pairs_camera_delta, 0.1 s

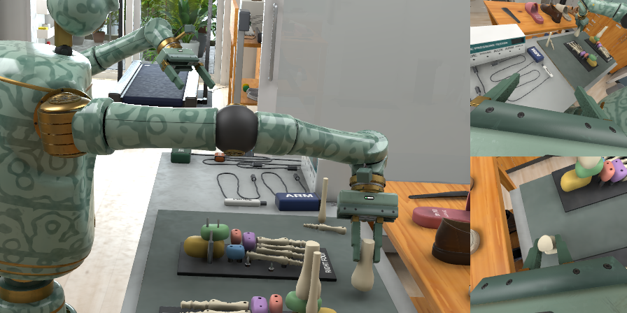R 248 187 1315, -8 94 -33, -100 -7 4, 27. L -108 -198 1901, 54 74 -39, -66 8 -75, 110. Base. Camera 635, 6 -96 -28

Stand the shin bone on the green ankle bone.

R: position x=-11 y=-9 z=+2 rotation rx=+0.4 ry=-7.0 rz=-2.1 grip=-25 | L: position x=+0 y=+0 z=+0
